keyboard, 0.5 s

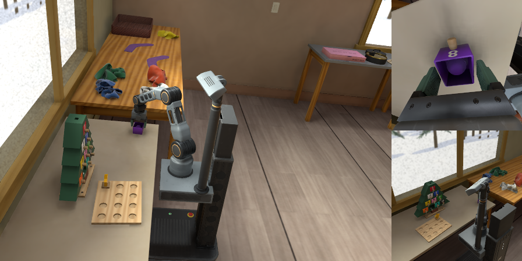R -233 1204 2019, 0 100 0, 100 0 -2, 76. Base. Camera 1261, 7 51 86, 99 -13 0

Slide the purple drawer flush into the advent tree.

> f13 w1 x11
